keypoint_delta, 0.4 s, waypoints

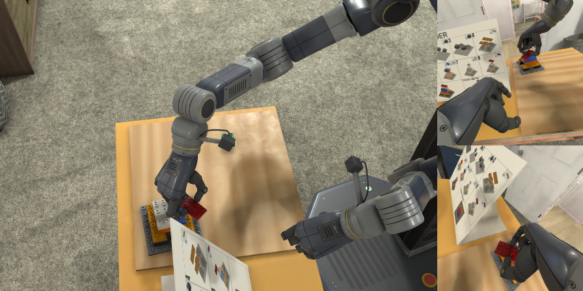R -64 993 551, 24 96 -15, -64 4 -76, 17, tips 17 23 107, 17 65 108, 7 44 65, -10 43 57, -22 41 52. L 167 984 494, -16 91 39, 93 0 38, 31, tips 15 -15 125, 15 -79 125, 6 -44 74, -10 -40 67, -21 -39 60. Base. Camera 1103, 0 81 59, 100 0 0

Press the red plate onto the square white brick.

R473486509484501472495500504t499502499i501494498m500500500r500500500l500500500 L500500500496500498504500502t500500500m500500500r500500500l500500500 B500500500
